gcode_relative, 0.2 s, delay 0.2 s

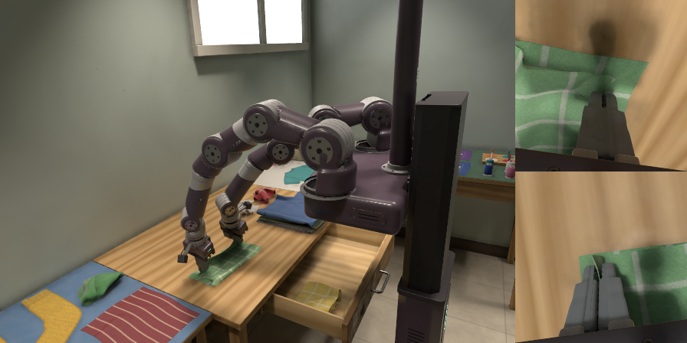R 524 -23 803, 16 -41 -90, -99 -2 -17, 6. L 524 181 803, 12 -21 -97, 99 1 13, 2. Base. Camera -233 898 1485, 54 -78 -32, -83 -55 -7

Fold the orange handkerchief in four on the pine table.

T1 G91 G1 X0.0 Y0.0 Z0.0 A0.0 B0.0 C0.0 S0.8
T2 G91 G1 X0.0 Y0.0 Z0.0 A0.0 B0.0 C0.0 S0.0
